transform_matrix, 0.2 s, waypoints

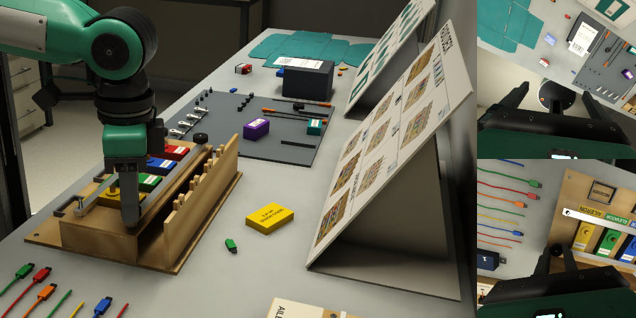R 401 -703 78, 0 0 -100, -15 99 0, 25. L 563 111 319, 0 0 -100, 0 -100 0, 110. Base. Camera 526 -1298 431, 2 90 -43, 100 0 3
right matrix: -0.988 -0.152 0.000 0.401 -0.152 0.988 -0.002 -0.703 0.000 -0.002 -1.000 0.078; gripper: 0.025
left matrix: 1.000 0.001 -0.002 0.563 0.001 -1.000 0.002 0.111 -0.002 -0.002 -1.000 0.319; gripper: 0.110
base: 0.000 0.000 0.000

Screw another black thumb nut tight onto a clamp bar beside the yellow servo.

right matrix: -0.989 -0.145 0.003 0.401 -0.145 0.989 -0.006 -0.704 -0.002 -0.007 -1.000 0.078; gripper: 0.032
left matrix: 1.000 0.001 -0.001 0.563 0.001 -1.000 0.001 0.111 -0.001 -0.001 -1.000 0.319
